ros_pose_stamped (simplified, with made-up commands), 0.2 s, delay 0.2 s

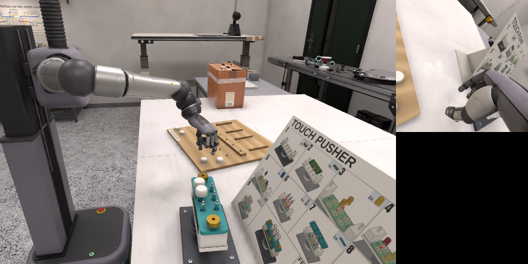R 537 -361 849, 0 -1 -100, 65 -76 1, 22, tips 12 15 105, 12 64 106, 6 36 62, -8 34 55. Base. Camera 362 -1067 1220, 19 90 -39, 98 -19 2
pose: {position: {x: 0.5369, y: -0.3607, z: 0.8486}, orientation: {x: 0.938, y: 0.347, z: -0.001, w: 0.003}}
gripper: {position: 0.0221}
thumb: {thumb_x: 0.0124, thumb_y: 0.0154, thumb_z: 0.1045}
index: {index_x: 0.0124, index_y: 0.0640, index_z: 0.1059}
middle: {middle_x: 0.0056, middle_y: 0.0363, middle_z: 0.0619}
ring: {ring_x: -0.0082, ring_y: 0.0337, ring_z: 0.0553}
base: {forward: 0.0000, left: 0.0000, turn_left: 0.000}

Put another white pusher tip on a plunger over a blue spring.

pose: {position: {x: 0.6012, y: -0.2904, z: 0.8163}, orientation: {x: 0.940, y: 0.342, z: 0.002, w: 0.001}}
gripper: {position: 0.0218}
thumb: {thumb_x: 0.0126, thumb_y: 0.0154, thumb_z: 0.1045}
index: {index_x: 0.0125, index_y: 0.0641, index_z: 0.1058}
middle: {middle_x: 0.0056, middle_y: 0.0363, middle_z: 0.0620}
ring: {ring_x: -0.0082, ring_y: 0.0338, ring_z: 0.0552}
base: {forward: 0.0001, left: 0.0002, turn_left: 0.000}
